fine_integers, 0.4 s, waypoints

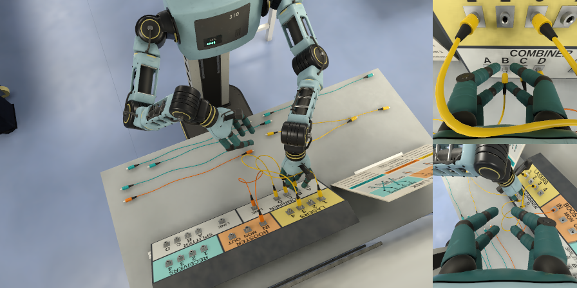R 525 -99 299, 35 61 -71, 87 -50 0, 19, tips 19 -18 131, 19 18 131, -19 18 131, -19 -18 131. L 666 38 107, 43 2 -90, 0 -100 -2, 14, tips 19 15 131, 19 -15 131, -19 -10 130, -19 10 129. Base. Camera 827 -285 1075, -37 12 -92, 37 93 -3
52477,-9894,29899,-22478,-12985,-9310,1909,1857,-1759,13098,1857,1770,13098,-1857,1764,13078,-1857,-1771,13123,66647,3811,10651,-30430,-3,-6941,1384,1857,1540,13127,1857,-1464,13113,-1857,-981,12953,-1857,957,12936,0,0,0

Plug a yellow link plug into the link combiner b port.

52434,-9901,29912,-22473,-12986,-9312,1892,1857,-1718,13093,1857,1770,13094,-1857,1735,13014,-1857,-1729,13042,67812,3852,9607,-30425,-15,-6970,1407,1857,1552,13132,1857,-1487,13121,-2057,-275,12653,-2057,272,12647,-13,0,1
